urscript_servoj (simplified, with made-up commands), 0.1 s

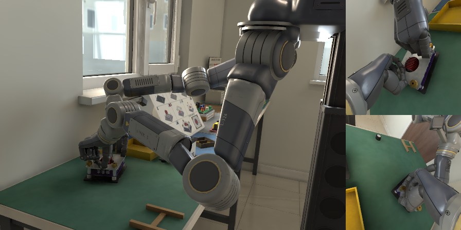R joints -17 71 -60 18 93 -87 -102, 512 105 44, 0 0 -100, -65 76 0, 2, tips 17 34 106, 18 59 108, 7 44 71, -10 40 63, -21 39 57. L joints 68 37 -80 98 36 -59 0, 522 215 38, 11 -3 -99, -94 33 -11, 0, tips 18 -40 103, 21 -50 105, 7 -45 63, -10 -43 56, -22 -42 51. Torso joints 536. Base. Camera 6 882 386, 38 -90 -21, -92 -40 5
right: servoj([-0.2956, 1.2451, -1.0512, 0.3065, 1.6235, -1.5271, -1.7835])
right: rq_move(250)
right: set_thumb([0.017, 0.034, 0.106])
right: set_index([0.018, 0.059, 0.108])
right: set_middle([0.007, 0.044, 0.071])
right: set_ring([-0.010, 0.040, 0.063])
right: set_little([-0.021, 0.039, 0.057])
left: servoj([1.1787, 0.6395, -1.4010, 1.7110, 0.6363, -1.0281, 0.0054])
left: rq_move(255)
left: set_thumb([0.018, -0.040, 0.103])
left: set_index([0.021, -0.050, 0.105])
left: set_middle([0.007, -0.045, 0.063])
left: set_ring([-0.010, -0.043, 0.056])
left: set_little([-0.022, -0.042, 0.051])
set_torso([0.536])
set_base([0.000, 0.000, 0.0000])

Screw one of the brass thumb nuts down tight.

right: servoj([-0.3018, 1.2494, -1.0496, 0.2921, 1.6251, -1.5289, -1.7902])
right: rq_move(243)
right: set_thumb([0.020, 0.032, 0.106])
right: set_index([0.018, 0.062, 0.108])
right: set_middle([0.006, 0.044, 0.071])
left: servoj([1.1791, 0.6289, -1.4142, 1.6870, 0.6298, -1.0163, -0.0055])
left: set_thumb([0.018, -0.045, 0.103])
left: set_index([0.021, -0.045, 0.104])
